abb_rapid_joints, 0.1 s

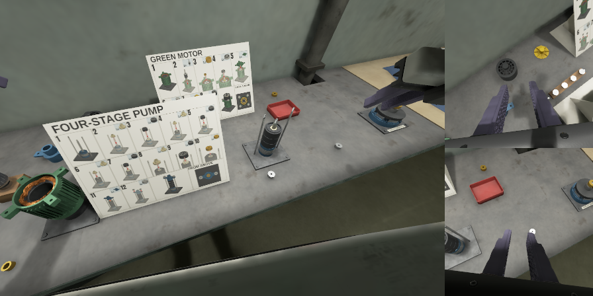R joints 76 96 -53 132 -104 88 59, 409 -446 282, 52 -23 -82, -41 -91 -1, 28. L joints 89 68 -59 75 -91 86 -12, 583 470 328, 52 -19 -83, -33 -94 0, 38. Torso joints 387. Base. Camera 144 -12 529, 60 -10 -79, -16 -99 0
T_ROB_R: MoveAbsJ [75.5,96.0,-53.0,131.7,-103.7,87.9,59.0], vmax, fine, tool0;
T_ROB_R: g_MoveTo 28.1;
T_ROB_L: MoveAbsJ [89.0,67.7,-58.8,75.1,-90.8,86.1,-12.5], vmax, fine, tool0;
T_ROB_L: g_MoveTo 38.0;
Set_torso [387.4];
Set_base [0.0,0.0,0.0];

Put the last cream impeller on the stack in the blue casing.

T_ROB_L: MoveAbsJ [88.5,69.3,-58.2,68.7,-91.9,85.2,-17.1], vmax, fine, tool0;
